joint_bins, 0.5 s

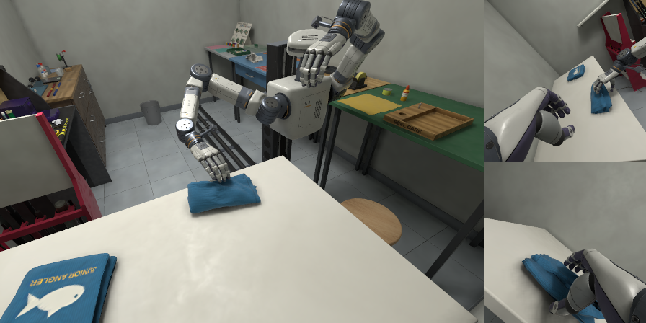R joints 60 145 -84 113 12 36 82, 272 -591 854, 54 4 -84, 84 7 54, 79, tips 15 0 125, 21 94 125, 4 94 126, -13 94 122, -27 94 107. L joints 148 -14 -100 53 -19 55 165, 370 -306 1143, 5 -25 -97, -13 96 -25, 22, tips 15 -28 124, 21 -66 125, 4 -65 125, -13 -67 121, -28 -68 109. Torso joints 431. Base. Camera 853 -847 1362, -70 42 -58, 54 84 -5

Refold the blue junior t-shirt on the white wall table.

103 129 142 128 126 125 141 209 128 128 128 128 128 128 128 128 128 128 128 128 128 128 128 128 128 128 128 128 128 128 61 128 128 128 128 128 128 128 128 128 128 128 128 128 128 128 128 128 128 128
